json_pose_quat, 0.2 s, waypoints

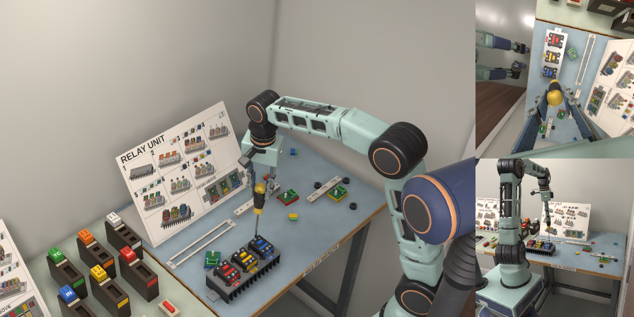R 507 87 273, 1 -4 -100, 84 54 -1, 31. Base. Camera -337 883 1382, 58 -49 -65, -62 -78 4
{"arm": {"position": [0.507, 0.087, 0.273], "rotation": [0.014, 0.478, 0.878, -0.016], "gripper": 0.031}, "base": [0.000, 0.000, 0.000]}

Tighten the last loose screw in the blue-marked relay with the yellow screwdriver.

{"arm": {"position": [0.508, 0.088, 0.273], "rotation": [0.017, 0.285, 0.958, -0.012], "gripper": 0.022}}
